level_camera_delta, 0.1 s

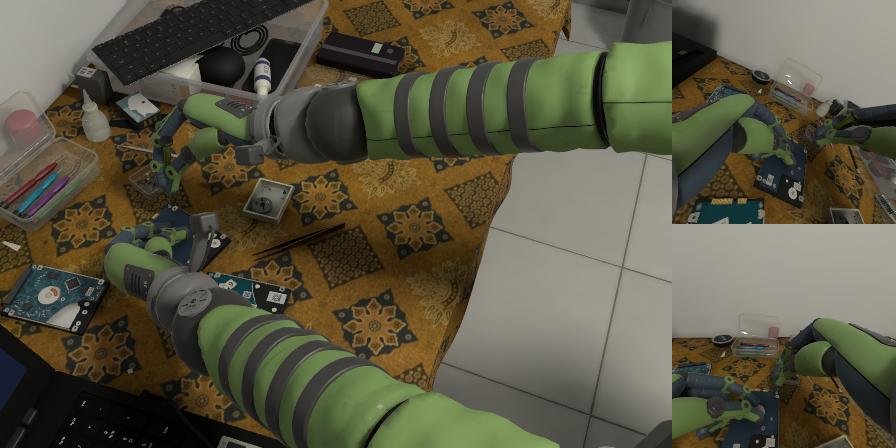R -190 655 592, -56 82 -7, -60 -35 72, 0, tips 15 38 146, 23 47 143, 7 53 144. L -191 694 543, 9 57 82, 100 -4 -8, 0, tips 15 -32 146, 21 -51 144, 0 -33 81. Camera 1453, 0 78 63, 100 0 0

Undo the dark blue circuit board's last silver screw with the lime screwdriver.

R502504501503474499500t502519497i498494497m499485492 L500503500499500500500t497500499i500501499m499499500
